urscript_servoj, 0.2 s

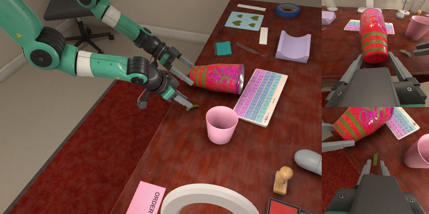R joints -16 14 61 21 -42 -33, 432 -17 44, 48 38 -79, 61 -79 -1, 26. L joints -3 5 51 116 -12 -113, 438 131 36, 85 -23 -48, -19 -97 14, 76. Torso joints 446. Base. Camera 538 -650 675, -21 67 -71, 97 23 -7
servoj([-0.2772, 0.2524, 1.0669, 0.3619, -0.7264, -0.5782]) # right
rq_move(173) # right
servoj([-0.0535, 0.0795, 0.8922, 2.0159, -0.2092, -1.9739]) # left
rq_move(12) # left
set_torso([0.446])
set_base([0.000, 0.000, 0.0000])

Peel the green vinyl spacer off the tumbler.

servoj([-0.2769, 0.2596, 1.0454, 0.3650, -0.7118, -0.5859]) # right
servoj([-0.0534, 0.0803, 0.8911, 2.0165, -0.2101, -1.9753]) # left
rq_move(43) # left
